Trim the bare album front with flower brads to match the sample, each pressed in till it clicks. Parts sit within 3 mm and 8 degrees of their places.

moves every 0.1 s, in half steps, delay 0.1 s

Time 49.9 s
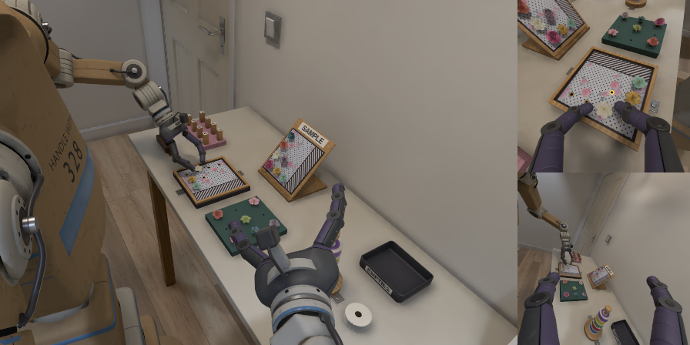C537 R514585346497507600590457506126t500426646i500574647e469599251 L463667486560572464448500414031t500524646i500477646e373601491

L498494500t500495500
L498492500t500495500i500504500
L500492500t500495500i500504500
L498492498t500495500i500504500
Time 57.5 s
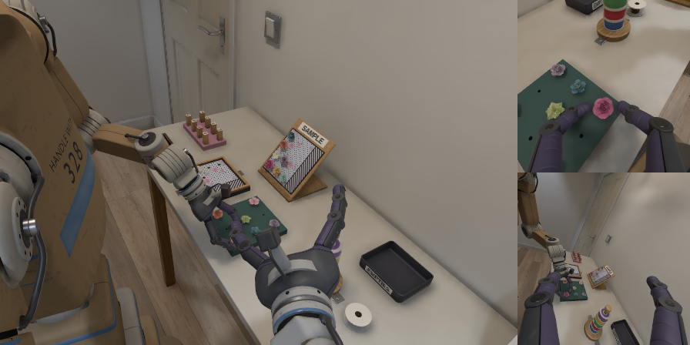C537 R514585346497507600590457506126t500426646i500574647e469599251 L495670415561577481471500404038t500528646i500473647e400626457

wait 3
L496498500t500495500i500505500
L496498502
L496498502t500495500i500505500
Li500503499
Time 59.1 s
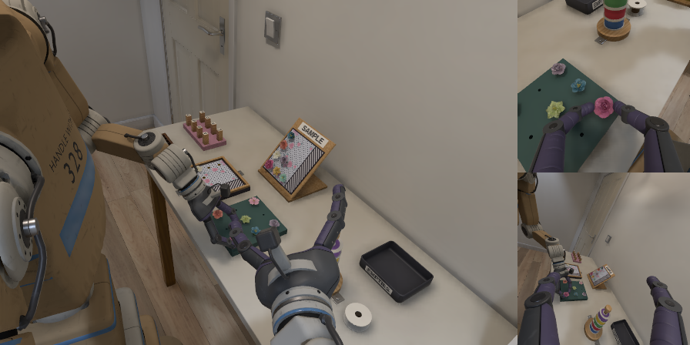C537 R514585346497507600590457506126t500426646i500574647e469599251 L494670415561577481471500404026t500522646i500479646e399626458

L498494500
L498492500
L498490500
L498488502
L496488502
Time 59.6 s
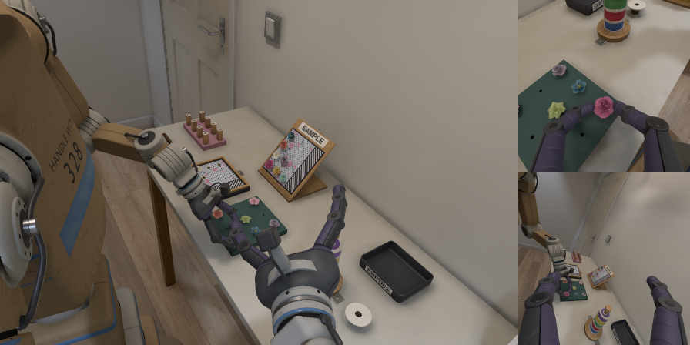C537 R514585346497507600590457506126t500426646i500574647e469599251 L495669415561577481471500404026t500522646i500479646e399626457

L496488500
L498492500
hold
hold
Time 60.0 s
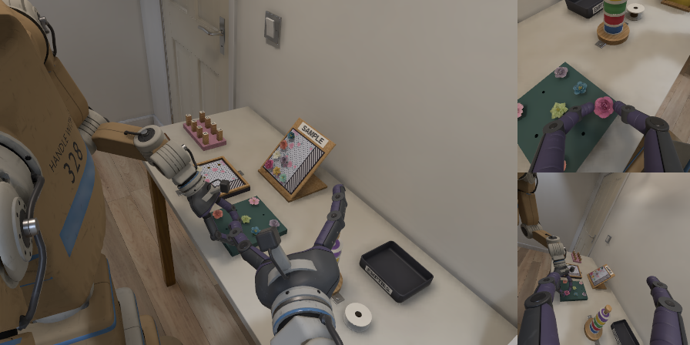C537 R514585346497507600590457506126t500426646i500574647e469599251 L494667415561577481471500404026t500522646i500479646e400626457

hold
hold
L496478502
L493458509
L478460534e492500507
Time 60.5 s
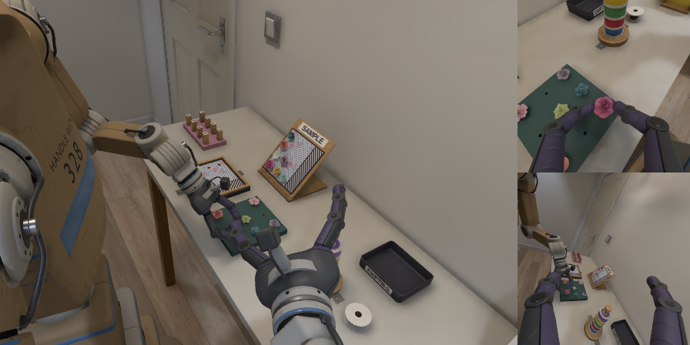C537 R514585346497507600590457506126t500426646i500574647e469599251 L494663416562577481471500404026t500522646i500479646e400627456

L462470559e480494526
L452484578
L444494588
L443500592
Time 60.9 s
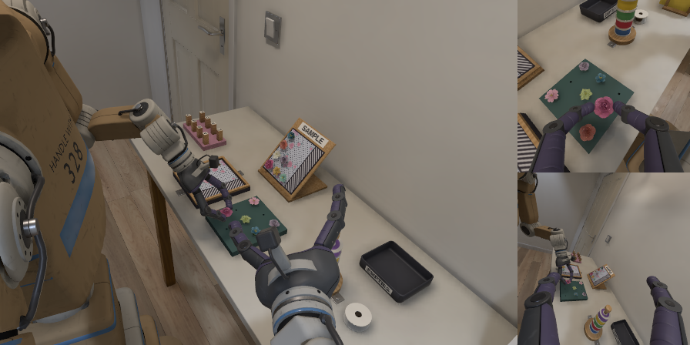C537 R514585346497507600590457506126t500426646i500574647e469599251 L485659431562576482471500404026t500522646i500479646e391624465

L445500590
L445500590
L445498590
L445498592
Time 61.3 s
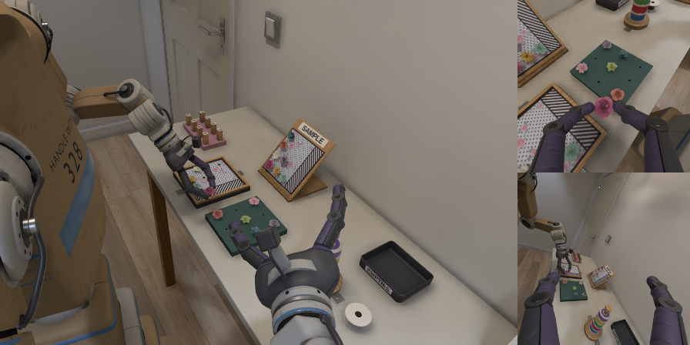C537 R514585346497507600590457506126t500426646i500574647e469599251 L473659451561577481471500404026t500522646i500479646e377616477

L445498592
L445498590
L446500586
L450506582
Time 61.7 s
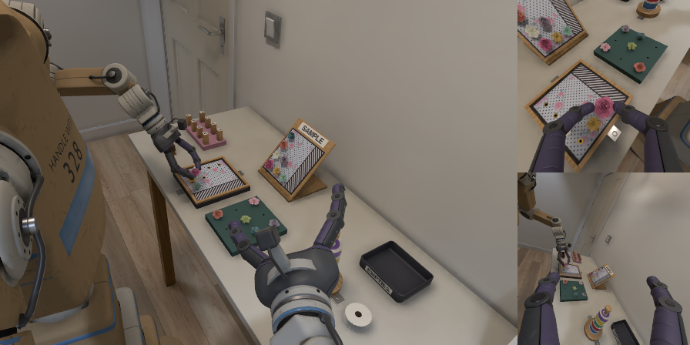C537 R514585346497507600590457506126t500426646i500574647e469599251 L461659471561577481471500404026t500522646i500479646e363604484

L457516569
L473526542
L487534517
L496526502
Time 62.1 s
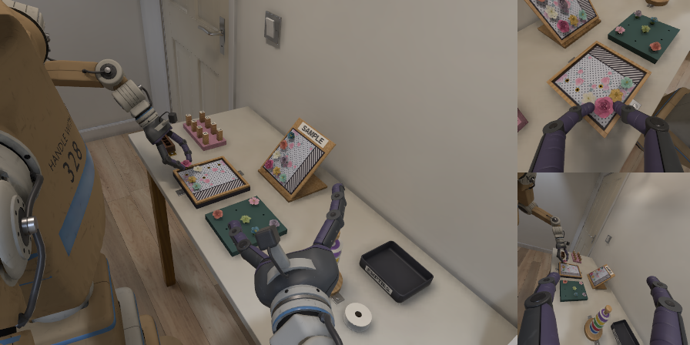C537 R514585346497507600590457506126t500426646i500574647e469599251 L455665481561577481471500404026t500522646i500479646e359602484

L498512500
L498504500
hold
hold
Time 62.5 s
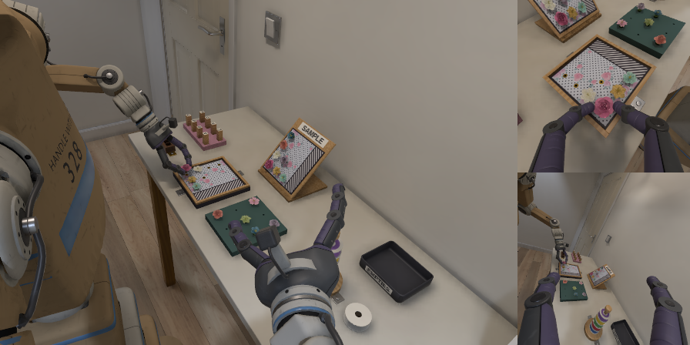C537 R514585346497507600590457506126t500426646i500574647e469599251 L455667481561577481471500404026t500522646i500479646e359603483

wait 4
L500498496
L500500496
hold
L500498498
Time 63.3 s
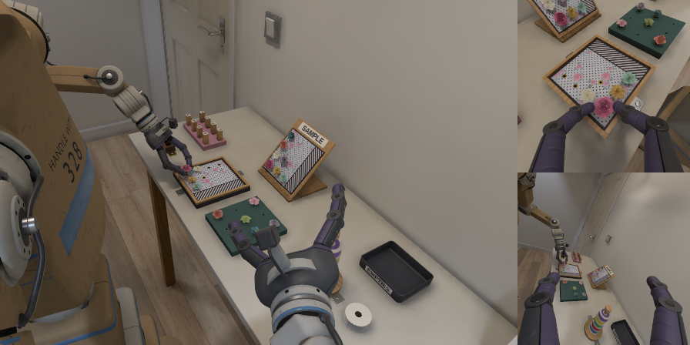C537 R514585346497507600590457506126t500426646i500574647e469599251 L455667480561577481471500404026t500522646i500479646e359603483

hold
hold
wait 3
L496502500
L496504500
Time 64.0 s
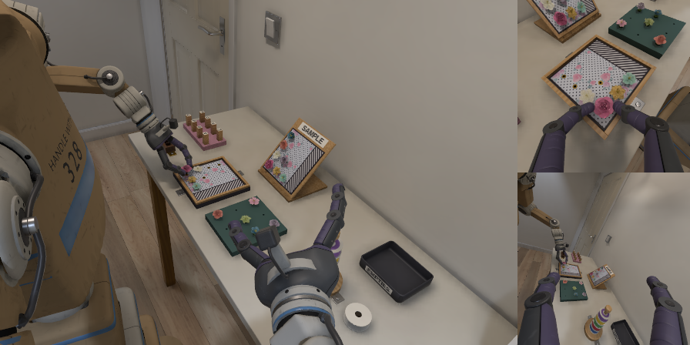C537 R514585346497507600590457506126t500426646i500574647e469599251 L455668480561577481471500404026t500522646i500479646e359603483

L498504498
L498504498
L498502500
hold
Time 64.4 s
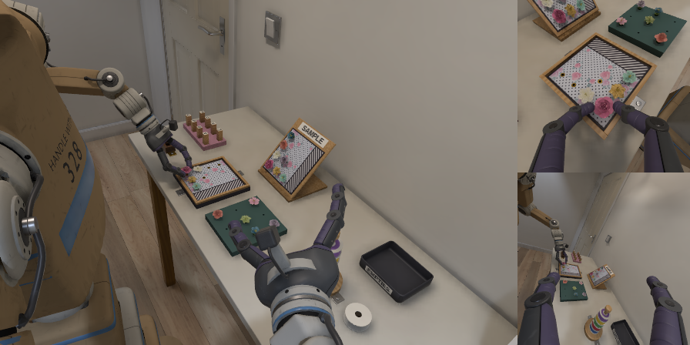C537 R514585346497507600590457506126t500426646i500574647e469599251 L455669480561577481471500404026t500522646i500479646e359604482

hold
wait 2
Lt500499500i500502499
Lt500499500i500501500
Lt500502500i500498500
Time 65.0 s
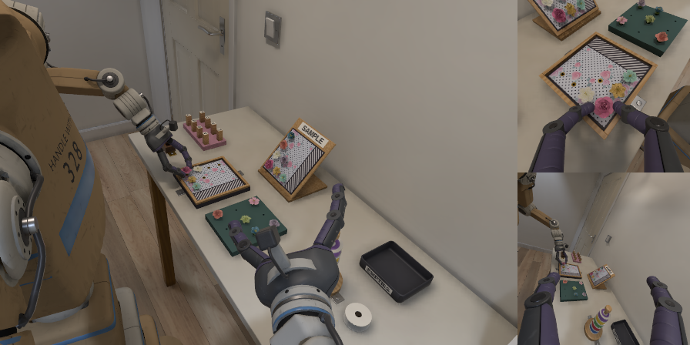C537 R514585346497507600590457506126t500426646i500574647e469599251 L455669480561577481471500404027t500522646i500478646e360604482

Lt500503500i500497500
hold
hold
L498494498
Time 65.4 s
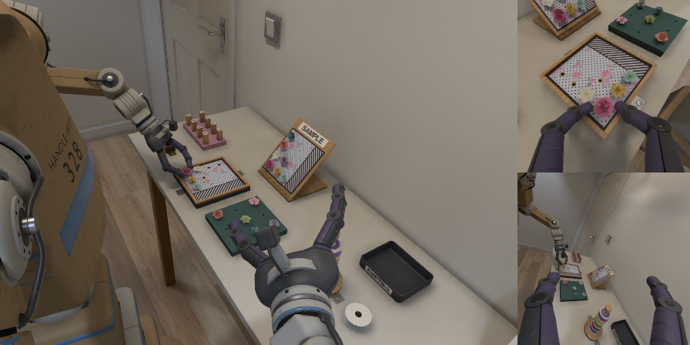C537 R514585346497507600590457506126t500426646i500574647e469599251 L455669480561577481471500404033t500525646i500476647e360604482

L498488498
L498484500
L500482500
L500486498
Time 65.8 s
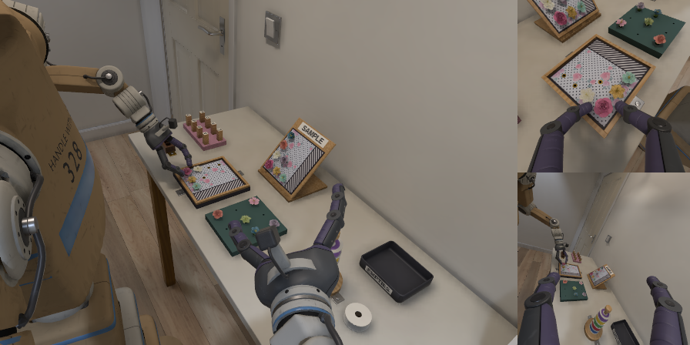C537 R514585346497507600590457506126t500426646i500574647e469599251 L455667480561577481471500404033t500525646i500475647e359602483

hold
hold
hold
L498494500t500495500i500505500
L500492500
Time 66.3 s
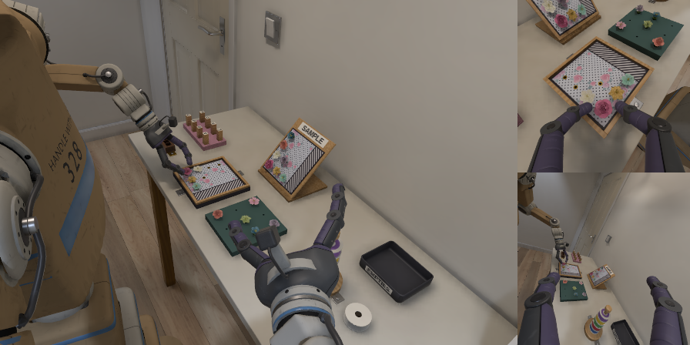C537 R514585346497507600590457506126t500426646i500574647e469599251 L455666480561577481471500404032t500524646i500476646e359602484

L500492500
L498492500t500495500i500505500
Lt500495500i500505500
L498496498i500505500
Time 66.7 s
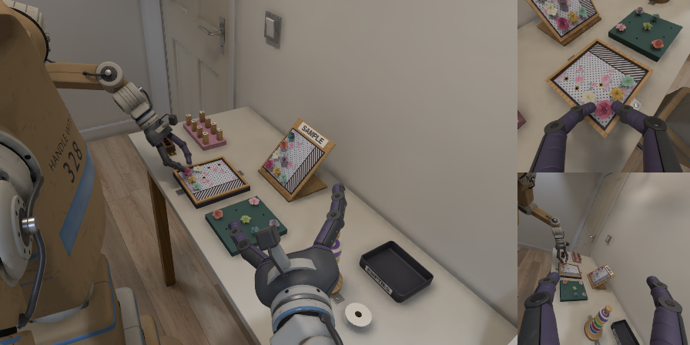C537 R514585346497507600590457506126t500426646i500574647e469599251 L455665480561577481471500404019t500517646i500482647e359602484

Lt500495500i500505500
Lt500495500i500505500
Li500505500
L498500500t500495500i500505500
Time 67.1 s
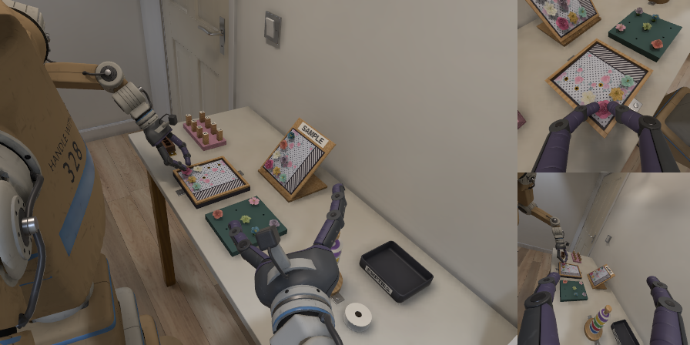C537 R514585346497507600590457506126t500426646i500574647e469599251 L455664480561577481471500404008t500512646i500488647e359602484

L498502500t500495500i500505500
L498504500i500505500
L498506500t500496500i500505500
L496510500t500497499i500505498
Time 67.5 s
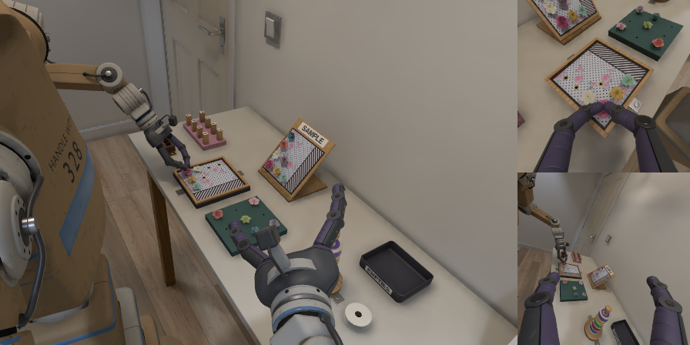C537 R514585346497507600590457506126t500426646i500574647e469599251 L455666480562577481471500404000t500507646i500492647e359602484

L494516500t500488494i500518491
L492522501t500478487i500532480
Lt500473483i500537473
hold
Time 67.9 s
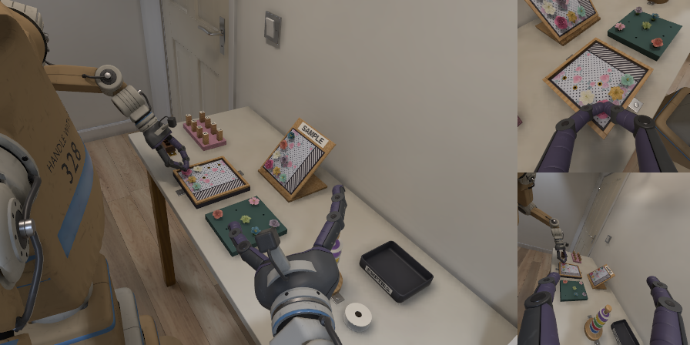C537 R514585346497507600590457506126t500426646i500574647e469599251 L455666480563576481470500404000t500505645i500495645e359602483

hold
L496508504i500535474
L498502504t500484491i500525484
L500498502t500502498i500502496
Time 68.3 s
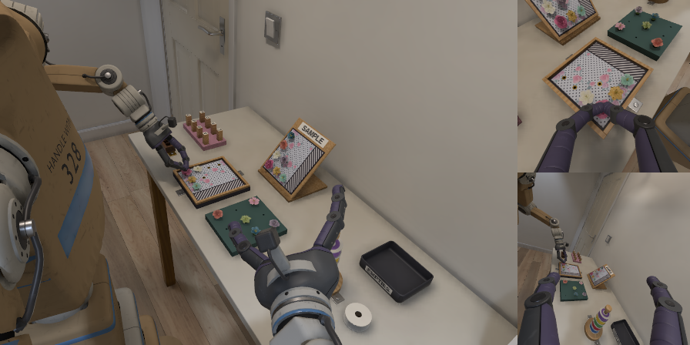C537 R514585346497507600590457506126t500426646i500574647e470599251 L455666480562576481471500404000t500505645i500495645e359602483

L500496502t500515501i500485501
L498498500t500516502i500483502
L498502498t500513502
L498506498i500492501
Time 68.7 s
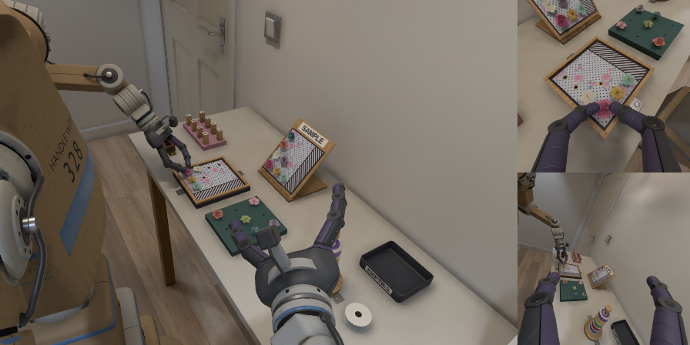C537 R514585346497507600590457506126t500426646i500574647e469599251 L455667480561577481471500404022t500520646i500481647e359603483

L498506500
L498504500
hold
hold
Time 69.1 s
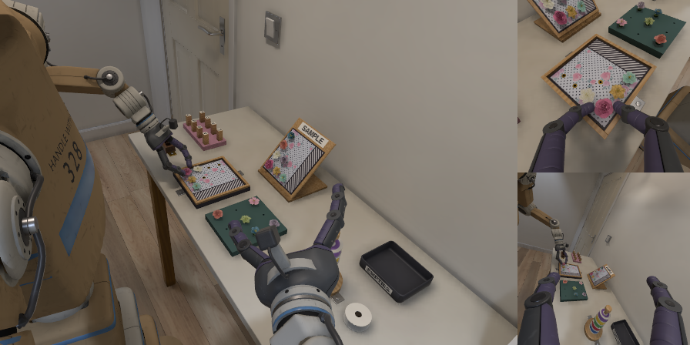C537 R514585346497507600590457506126t500426646i500574647e469599251 L455668480561577481471500404027t500522646i500478646e359603483

hold
Lt500495500i500505500
hold
Lt500495500
Lt500495500i500505500
Lt500499500i500501500
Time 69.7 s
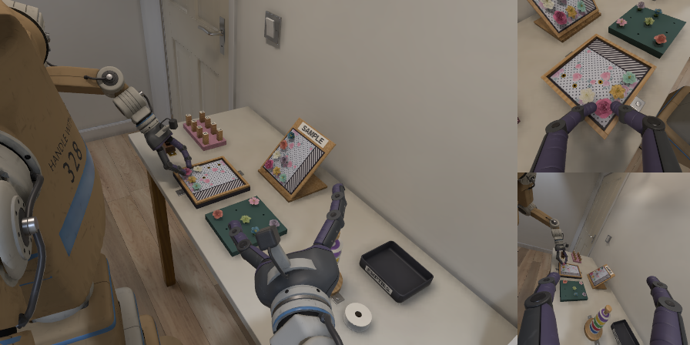C537 R514585346497507600590457506126t500426646i500574647e469599251 L455668480561577481471500404018t500517646i500483647e359603483

Lt500498499i500504498
hold
Lt500496499i500506498
L500498500500504500500
L500496500500512500500
L498496500500516500500
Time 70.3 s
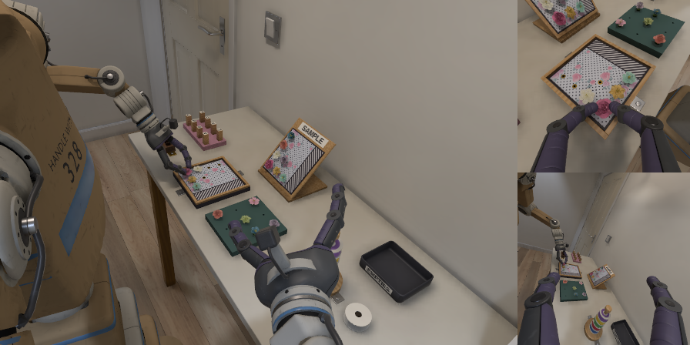C537 R514585346497507600590457506126t500426646i500574647e469599251 L455668480561577479467500406015t500515646i500484646e361603484

L498496500500518500500
L498496500500514500500
L498496500500508500500
hold
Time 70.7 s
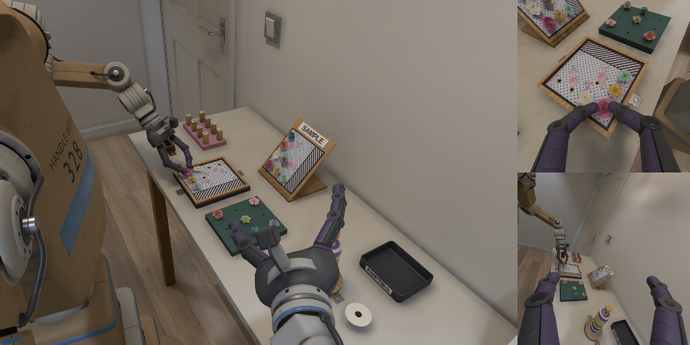C537 R514585346497507600590457506126t500426646i500574647e469599251 L455667481558577473458500409012t500514646i500485646e363601487

hold
hold
L504478494i500502500
L513462487t500499500i500501500
L536468469t500506500i500495500
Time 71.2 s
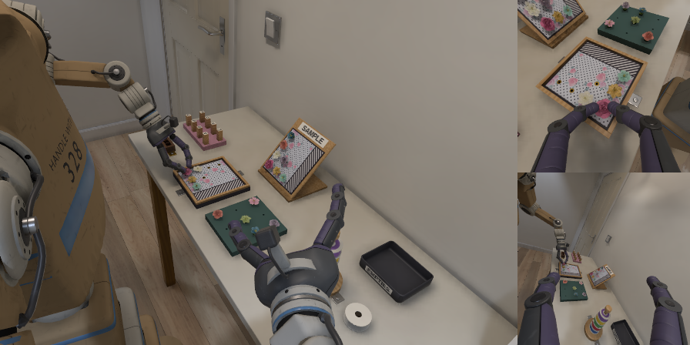C537 R514585346497507600590457506126t500426646i500574647e469599251 L456664480558577473458500409010t500513645i500487646e363600488

L562480447t500512501i500489501
L577490436500500498500
L583496430498500496500
L583496430498498496500
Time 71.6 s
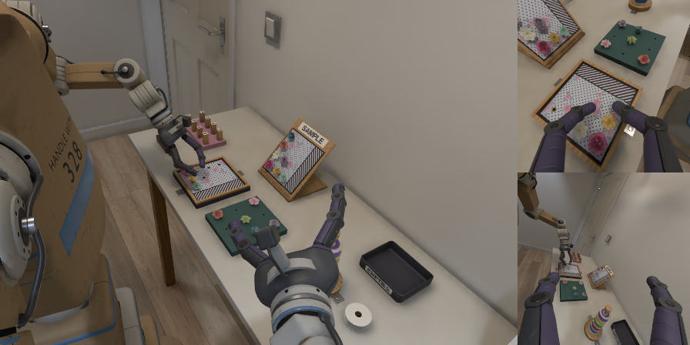C537 R514585346497507600590457506126t500426646i500574647e469599251 L470661469559576473458500409029t500524646i500478646e377608485

L583496430500498496500
L581496430500498494500i500499500
L581496430
L583498430500500494500
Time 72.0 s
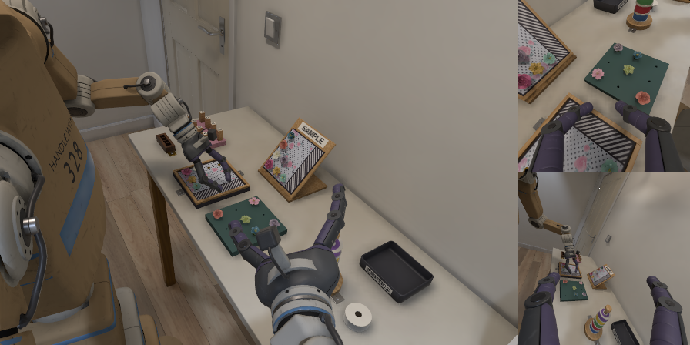C537 R514585346497507600590457506126t500426646i500574647e469599251 L489661453561574473459500409032t500525646i500476647e394617477

L585498430498500494500
L583496432
L579498434500498498500
L570508441
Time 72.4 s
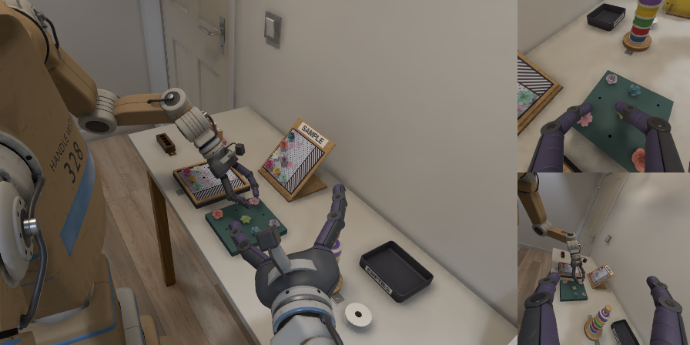C537 R514585346497507600590457506126t500426646i500574647e469599251 L508661438563572472459500409033t500525646i500476647e412620466

L553520454
L528532476
L506538496
L496530502
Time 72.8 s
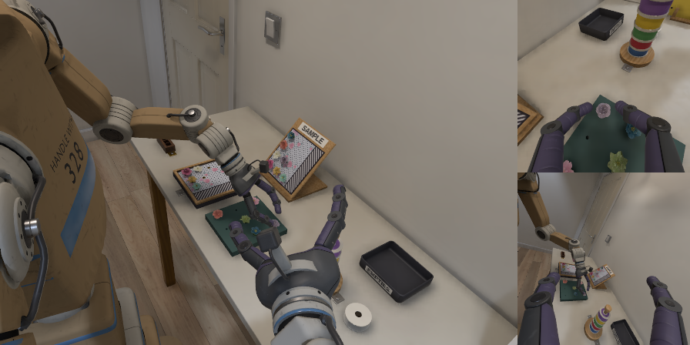C537 R514585346497507600590457506126t500426646i500574647e469600251 L518667429563573472459500409033t500525646i500476647e418620460

L496516502
hold
hold
hold
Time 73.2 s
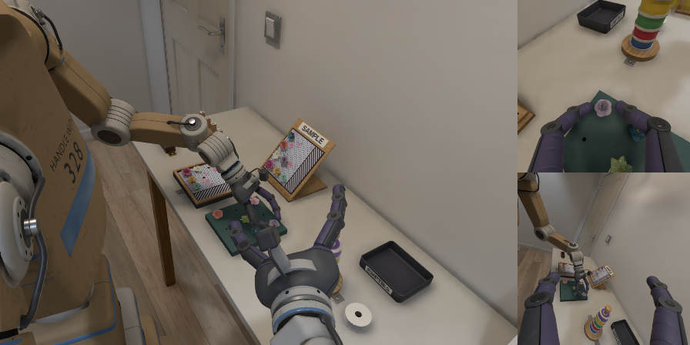C537 R514585346497507600590457506126t500426646i500574647e469599251 L518670429563572472459501409033t500525646i500476647e417620459

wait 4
L498498502t500494500i500505500
L498496504
Lt500494500i500505500
Lt500497499i500503499
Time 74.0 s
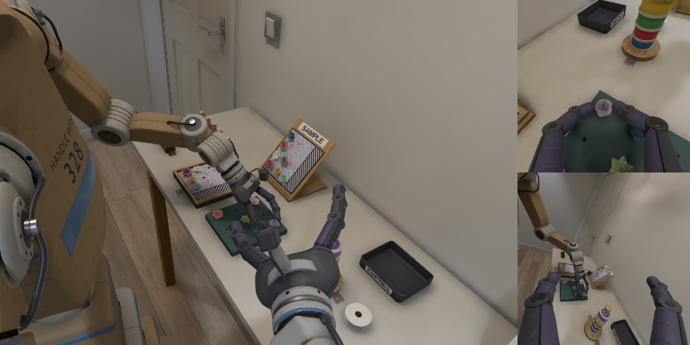C537 R514585346497507600590457506126t500426646i500574647e469599251 L518670430563572472459501409024t500520646i500479647e417620460

L496498500t500497499i500505499
Lt500496499
hold
hold
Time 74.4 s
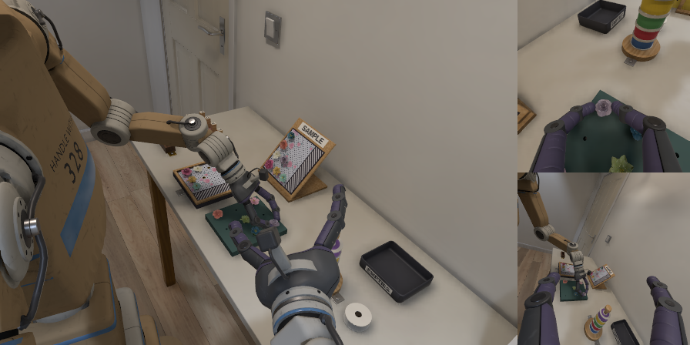C537 R514585346497507600590457506126t500426646i500574647e469599251 L518670430563572472459501409022t500519646i500480647e417620460

hold
hold
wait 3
L498494502
L498492502
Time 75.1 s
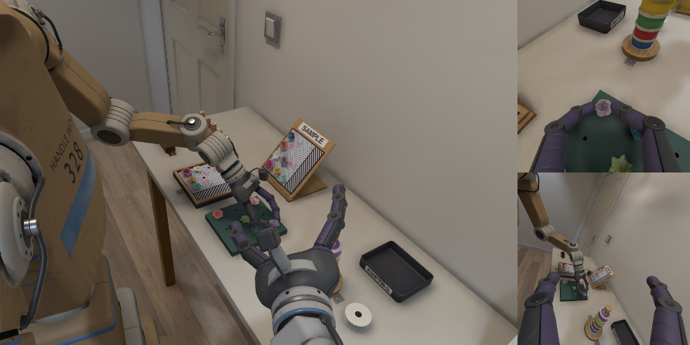C537 R514585346497507600590457506126t500426646i500574647e469599251 L518670430563572472459501409022t500518646i500480647e417620460

L498490500
L498488500
L498486500
L498486502
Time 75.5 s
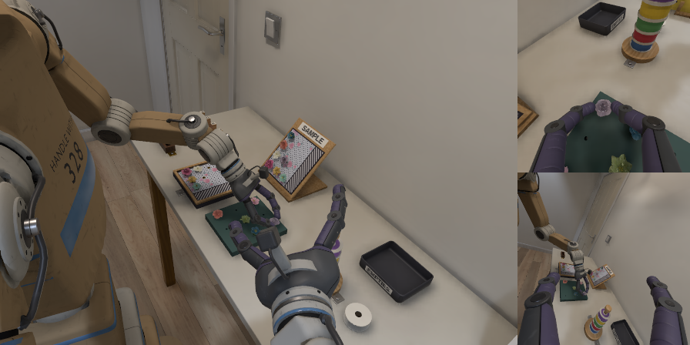C537 R514585346497507600590457506126t500426646i500574647e469599251 L518668430563572472459501409022t500518646i500480647e417620460

hold
hold
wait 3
L494476502
L487456509e499494518
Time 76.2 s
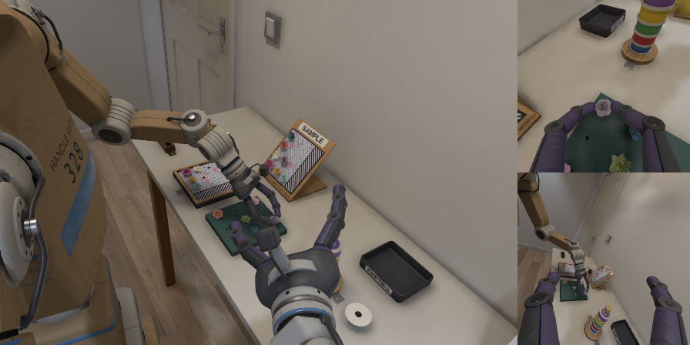C537 R514585346497507600590457506126t500426646i500574647e469600251 L518667430563572472459501409022t500518646i500480647e418620460

L466458531e480494532
L446472552e459496541
L429486567
L421494574
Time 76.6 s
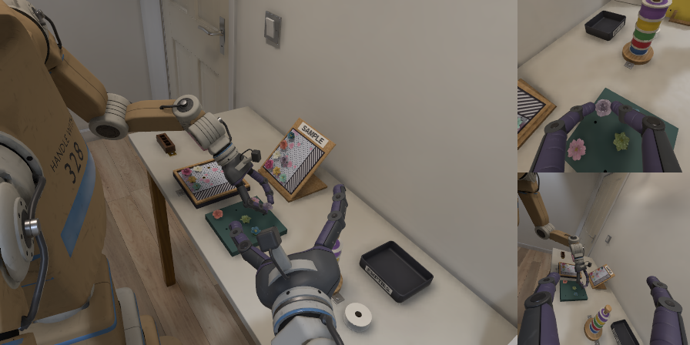C537 R514585346497507600590457506126t500426646i500574647e469600251 L510659438564572473460501408022t500518646i500480647e409619469

L419498576
L419498576
L419498576
L419500576
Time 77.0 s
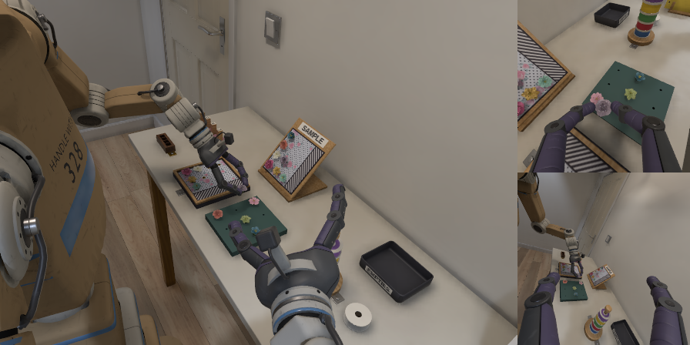C537 R514585346497507600590457506126t500426646i500574647e469599251 L492659454564572473460501409022t500518646i500480647e392616478

L418498578
L419498576
L425506570
L436514559
